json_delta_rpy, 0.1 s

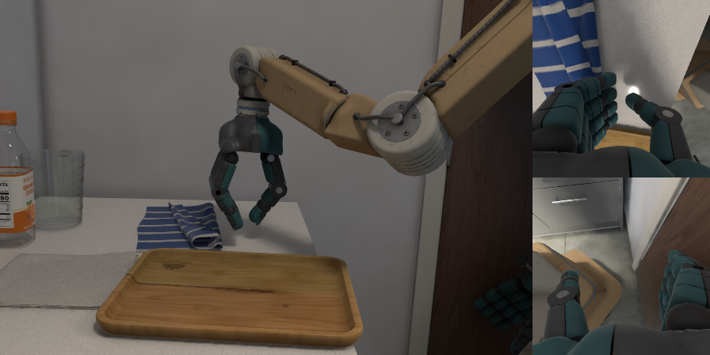R 230 -226 621, 51 41 -75, 61 -80 -3, 156, tips 0 -96 181, 43 93 184, 14 93 184, -14 93 184, -43 93 184. L 538 395 970, 3 3 -100, -63 -77 -5, 15, tips 0 22 180, 43 -19 184, 14 -19 184, -14 -19 184, -43 -19 184. Camera -154 1108 1245, 65 -73 -21, -74 -67 3

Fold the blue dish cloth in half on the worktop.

{"left": {"position": {"x": 3.0, "y": 3.6, "z": -6.4}, "grip": 0.10}}
